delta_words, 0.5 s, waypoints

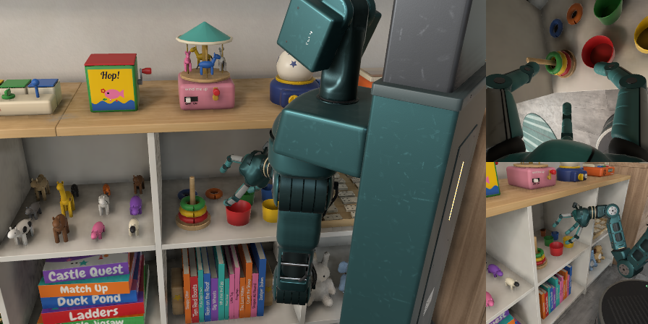R -11 621 1159, -53 71 47, 53 71 -47, 98, tips 0 -58 153, 49 28 153, -49 28 153. Camera 1208, 1 42 91, 100 -2 0

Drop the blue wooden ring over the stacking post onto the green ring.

R left 98 down 33 away 154 tipnear 2 ccw 9 tipright 2 open 1t500500500i501500500m500500500
